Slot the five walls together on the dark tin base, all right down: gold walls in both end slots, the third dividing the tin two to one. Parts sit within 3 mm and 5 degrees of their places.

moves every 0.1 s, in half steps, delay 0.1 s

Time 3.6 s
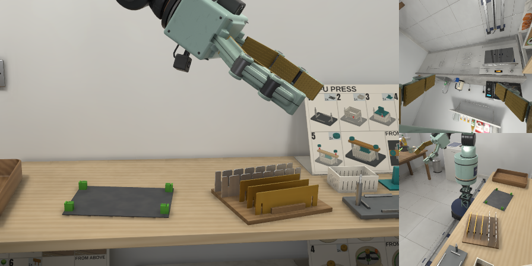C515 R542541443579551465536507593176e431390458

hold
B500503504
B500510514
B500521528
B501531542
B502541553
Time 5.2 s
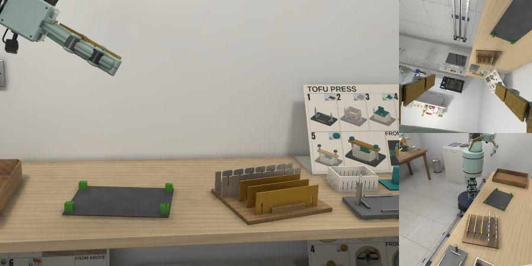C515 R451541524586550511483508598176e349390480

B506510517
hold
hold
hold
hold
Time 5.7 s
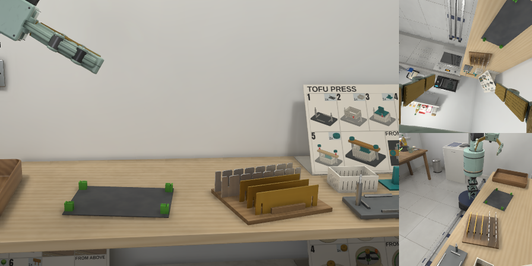C515 R446541527585551514479508598176e344390480

hold
hold
R512506510500502500460
R525514523502504501460
R545526538510512504460
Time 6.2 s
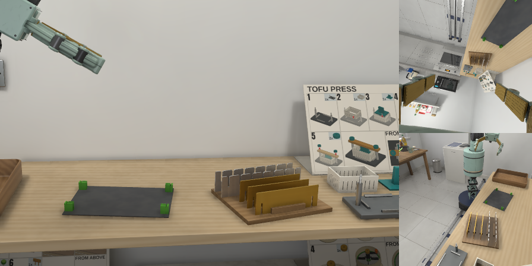C515 R447542529585551514480507598176e345390480

R554528546517518504460
R553530548520524506460
R545526541523526508460
R538520534526528507460
R537518531527528506460
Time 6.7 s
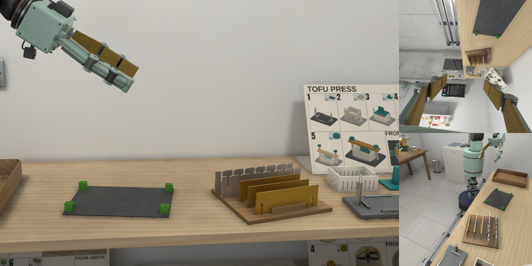C515 R461549540584555504503488599103e355399494

R534520532527526506460
R534518532526526507460
R534518529525526506460
R533518530527526506463
R532518528527526506500
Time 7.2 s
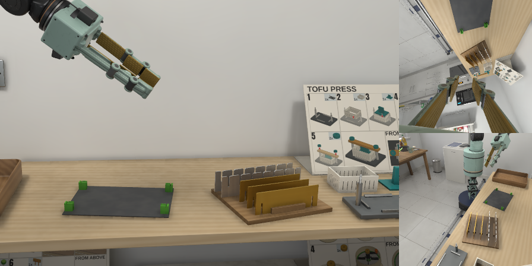C515 R470555549580560496529466589031e362405502

R532516528527526506500
R533518530527526506500
R534518529527526506500
R532518528528526504500
R532518528528524504500
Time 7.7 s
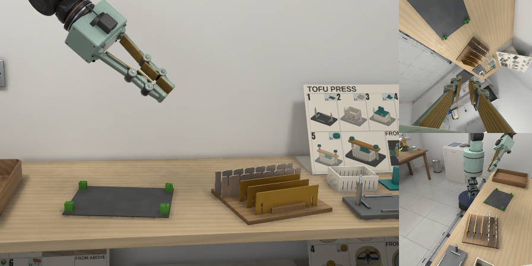C515 R478559556576565492551450570022e367410507

R531518529528524504500
R532516528527526506500
R531516529527526506500
R532516528527524506500
R532518525530524505500
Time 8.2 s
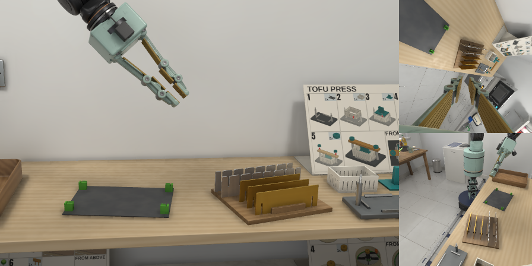C515 R487564563570571490568439541022e374417511

R532518528530524505500
R532516528528524504500
R531518529528524504500
R532518528530526505500
R530518527529526507500
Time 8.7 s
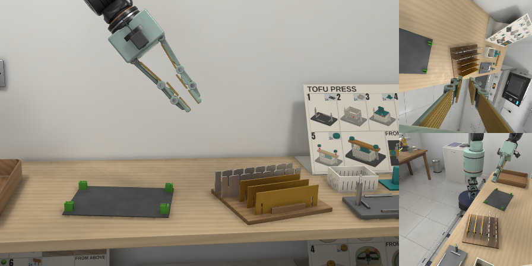C515 R495568571564576492577436507022e381423514

R532520525527524506500
R532520525527524506500
R530522527530526505500
R532522528530526505500
R532522525529524507500
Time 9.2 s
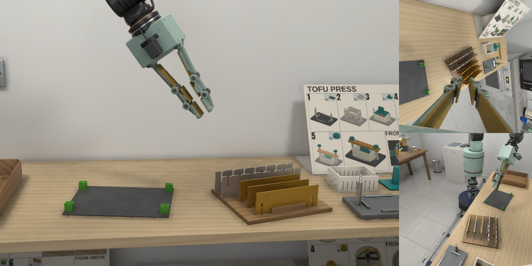C515 R504575579557582497577445468022e390431516

R531524522529524507500
R531526522529526507500
R530526524527526506500
R531528522526526507500
R529528521528526508500
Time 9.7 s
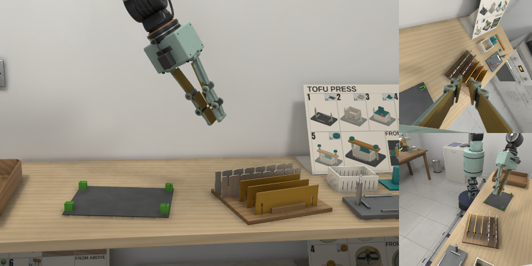C515 R511581584552585503570459441022e397438517

R531530522529526507500
R533532523529526507500
R533540523528526508500
R537544524526526507500
R542556527526526507500
